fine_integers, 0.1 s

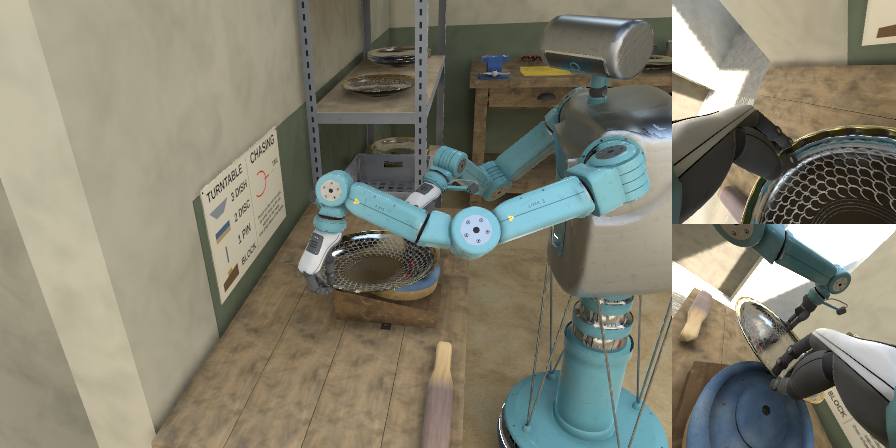R 493 135 183, 20 30 -93, 51 78 36, 1, tips 16 37 124, 24 53 124, 2 53 124. L 646 373 182, -19 -29 -94, -49 -80 34, 0, tips 15 -36 123, 25 -50 126, 4 -50 123. Base. Camera 353 1304 811, 24 -86 -44, -97 -24 -6
49303,13510,18340,8558,28590,5331,68,1564,3739,12442,2401,5344,12375,204,5270,12355,64629,37342,18221,26940,-7672,-1429,0,1513,-3592,12324,2473,-5010,12570,392,-4958,12276,0,0,0

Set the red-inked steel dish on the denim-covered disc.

49326,13585,18278,8614,28705,5057,0,1721,7263,10633,2128,4261,11886,513,3916,11688,64703,37478,18216,27009,-7737,-1368,0,2032,-6699,10823,1793,-3103,11668,482,-3924,11624,-943,-3196,49
